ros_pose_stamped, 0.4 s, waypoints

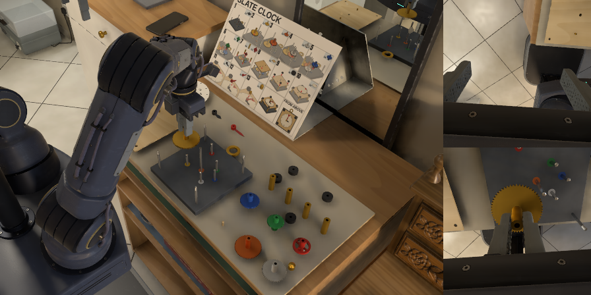R 409 -80 162, 0 0 -100, 1 -100 0, 13. L 364 340 338, 0 0 -100, 0 -100 0, 110. Base. Camera -46 -748 914, 46 53 -71, 76 -65 1
right_pose: {position: {x: 0.4092, y: -0.0798, z: 0.1621}, orientation: {x: 1.000, y: 0.005, z: -0.002, w: 0.001}}
right_gripper: {position: 0.0134}
left_pose: {position: {x: 0.3639, y: 0.3404, z: 0.3381}, orientation: {x: 1.000, y: 0.000, z: -0.001, w: 0.000}}
left_gripper: {position: 0.1100}
base: {forward: 0.0000, left: 0.0000, turn_left: 0.000}

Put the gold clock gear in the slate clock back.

right_pose: {position: {x: 0.4093, y: -0.0798, z: 0.1192}, orientation: {x: 1.000, y: 0.005, z: -0.001, w: 0.000}}
right_gripper: {position: 0.0003}
left_pose: {position: {x: 0.3640, y: 0.3406, z: 0.3381}, orientation: {x: 1.000, y: 0.000, z: -0.001, w: 0.000}}
base: {forward: 0.0001, left: 0.0003, turn_left: 0.000}
